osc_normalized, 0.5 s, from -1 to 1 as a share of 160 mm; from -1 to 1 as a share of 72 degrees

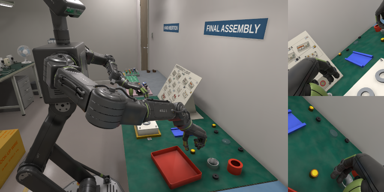R 554 -321 74, 0 0 -100, 99 12 0, 36, tips 15 21 124, 24 72 125, 6 72 125, -10 40 66, -21 40 59. L 392 84 137, 30 -26 -92, -87 33 -37, 61, tips 15 -9 125, 23 -85 126, 6 -84 125, -10 -40 66, -22 -39 60. Base. Camera 234 -902 564, 17 91 -37, 98 -19 -1

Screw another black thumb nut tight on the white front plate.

[0.280, -0.605, -0.108, -0.001, 0.003, 0.025, 0.26, 0.000, 0.000, 0.000, 0.000, 0.000, 0.000, 0.000, 0.000, 0.000, 0.000, 0.000, 0.000, 0.000, 0.000, 0.000, 0.001, -0.003, 0.000, 0.000, 0.000, 0.000, -0.27, 0.000, 0.000, 0.000, 0.000, 0.000, 0.000, 0.000, 0.000, 0.000, 0.000, 0.000, 0.000, 0.000, 0.000, 0.000, 0.000, 0.000, 0.000]
